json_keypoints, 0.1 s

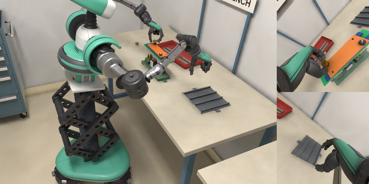R 490 -410 1074, 1 0 -100, 100 -1 1, 65, tips 15 6 125, 24 86 126, 6 87 125, -10 40 66, -21 39 59. L 488 67 1045, -1 0 -100, -97 25 1, 34, tips 15 -22 124, 24 -71 125, 6 -71 125, -10 -41 65, -22 -40 58. Base. Camera -279 -1309 1750, 35 73 -58, 91 -41 2
{"right": {"points": [489.3, -409.4, 1193.9, 447.7, -409.4, 1073.6, 532.7, -410.4, 1074.3], "thumb": [15.4, 6.4, 124.5], "index": [23.7, 86.2, 125.6], "middle": [6.3, 86.6, 125.4], "ring": [-9.7, 40.1, 66.3], "little": [-21.4, 39.4, 59.1]}, "left": {"points": [489.8, 66.7, 1164.5, 462.1, 73.2, 1044.9, 513.9, 60.0, 1044.2], "thumb": [14.5, -22.3, 124.5], "index": [23.9, -70.8, 125.3], "middle": [5.8, -70.9, 124.8], "ring": [-9.9, -40.8, 65.0], "little": [-21.9, -39.7, 57.7]}, "base": [0.0, 0.0, 0.000]}

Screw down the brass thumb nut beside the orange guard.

{"right": {"points": [489.6, -409.6, 1194.0, 447.8, -409.6, 1073.7, 533.3, -410.5, 1074.3], "thumb": [15.5, 5.8, 124.5], "index": [23.7, 86.4, 125.6], "middle": [6.3, 86.8, 125.4], "ring": [-9.7, 40.1, 66.4], "little": [-21.4, 39.5, 58.4]}, "left": {"points": [489.3, 66.5, 1165.2, 462.0, 60.6, 1045.4, 514.6, 72.4, 1045.0], "thumb": [14.4, -22.5, 124.5], "middle": [5.8, -71.0, 124.8], "ring": [-9.9, -40.7, 65.1], "little": [-21.0, -39.7, 59.2]}, "base": [-0.2, 0.0, 0.000]}
